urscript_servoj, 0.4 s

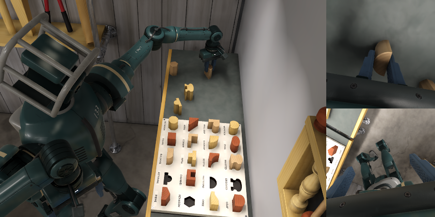R joints 149 53 -103 114 -43 108 -95, 290 -218 367, 0 0 -100, -35 -94 0, 110. L joints 65 96 -82 49 103 -79 -86, 222 773 49, 0 0 -100, -61 -79 0, 24. Torso joints 347. Base. Camera 649 -426 1124, -34 58 -74, 86 51 1
servoj([2.6026, 0.9326, -1.7903, 1.9959, -0.7521, 1.8781, -1.6636]) # right
rq_move(0) # right
servoj([1.1322, 1.6783, -1.4309, 0.8568, 1.8041, -1.3752, -1.4947]) # left
rq_move(199) # left
set_torso([0.347])
set_base([0.000, 0.000, 0.0000])

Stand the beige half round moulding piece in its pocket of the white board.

servoj([1.1732, 1.7324, -1.2790, 0.9799, 1.6806, -1.5174, -1.4329]) # left
rq_move(229) # left
set_base([0.000, 0.000, 0.0001])
